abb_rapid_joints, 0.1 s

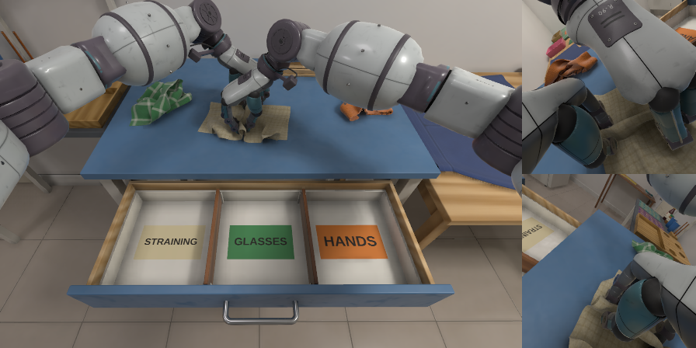R joints 107 27 -80 82 99 -62 -39, 788 50 136, 1 -1 -100, 5 100 -1, 0, tips 22 48 151, 29 69 153, 6 68 153. L joints 111 23 -82 57 113 -71 -66, 891 35 137, 0 0 -100, 6 100 0, 1, tips 22 -49 150, 29 -69 153, 6 -72 153. Torso joints 379. Base. Head 0 50. Camera 231 0 598, 64 0 -77, 0 -100 0
T_ROB_R: MoveAbsJ [107.2,27.4,-79.9,82.4,98.8,-61.5,-39.1], vmax, fine, tool0;
T_ROB_R: g_MoveTo 0.0;
T_ROB_R: Set_thumb [21.9,48.4,150.9];
T_ROB_R: Set_index [29.1,68.7,152.8];
T_ROB_R: Set_middle [5.6,68.3,152.8];
T_ROB_L: MoveAbsJ [110.9,22.7,-81.7,56.6,113.2,-71.0,-66.1], vmax, fine, tool0;
T_ROB_L: g_MoveTo 1.2;
T_ROB_L: Set_thumb [22.3,-48.8,150.3];
T_ROB_L: Set_index [29.2,-68.6,153.0];
T_ROB_L: Set_middle [5.7,-72.1,153.1];
Set_torso [379.2];
Set_base [0.0,0.0,0.0];
Set_head [0.0,50.1];

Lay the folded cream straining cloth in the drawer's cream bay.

T_ROB_R: MoveAbsJ [108.8,27.5,-79.6,82.8,99.6,-62.6,-38.3], vmax, fine, tool0;
T_ROB_R: Set_thumb [23.1,58.6,147.7];
T_ROB_R: Set_index [29.1,61.7,150.8];
T_ROB_R: Set_middle [5.7,66.0,151.9];
T_ROB_L: MoveAbsJ [112.2,23.2,-81.2,57.7,113.2,-72.1,-64.7], vmax, fine, tool0;
T_ROB_L: g_MoveTo 0.0;
T_ROB_L: Set_thumb [23.3,-57.8,148.3];
T_ROB_L: Set_index [29.7,-61.8,150.6];
T_ROB_L: Set_middle [5.7,-69.9,152.7];
Set_torso [380.2];
Set_base [0.2,0.0,0.0];
Set_head [0.0,50.0];
